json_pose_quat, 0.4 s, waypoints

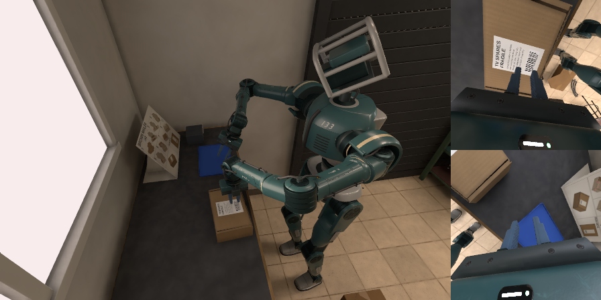R 477 -190 194, 42 -5 -91, 79 -47 39, 30. L 481 49 137, 0 -1 -100, -100 0 0, 21. Base. Camera 610 671 944, -13 -76 -64, -97 22 -6
{"right": {"position": [0.477, -0.190, 0.194], "rotation": [0.130, 0.840, 0.499, 0.172], "gripper": 0.030}, "left": {"position": [0.481, 0.049, 0.137], "rotation": [0.001, 0.706, -0.708, 0.004], "gripper": 0.021}, "base": [0.000, 0.000, 0.000]}

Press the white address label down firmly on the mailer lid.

{"right": {"position": [0.477, -0.189, 0.194]}, "left": {"position": [0.481, 0.141, 0.171], "rotation": [0.041, 0.770, -0.637, 0.012], "gripper": 0.030}}
